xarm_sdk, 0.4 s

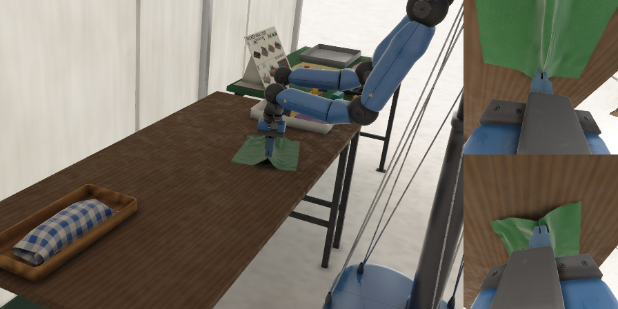R 574 -105 854, 0 0 -100, -98 -21 0, 2. L 522 140 854, 0 0 -100, -98 -21 0, 2. Base. Camera -31 1911 1632, 34 -85 -40, -92 -39 7
right.set_servo_cartesian([573.8, -104.8, 853.5, 179.9, 0.1, -77.8])
right.set_gripper_position(18)
left.set_servo_cartesian([521.7, 140.2, 853.5, 179.8, -0.2, -77.8])
left.set_gripper_position(16)
base.move(0.0, 0.0, 0.0)

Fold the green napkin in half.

right.set_servo_cartesian([574.3, -104.9, 858.7, 179.8, 0.1, -77.7])
right.set_gripper_position(11)
left.set_servo_cartesian([521.4, 140.3, 859.1, 179.8, -0.2, -77.8])
left.set_gripper_position(7)
base.move(-0.2, 0.0, 0.0)
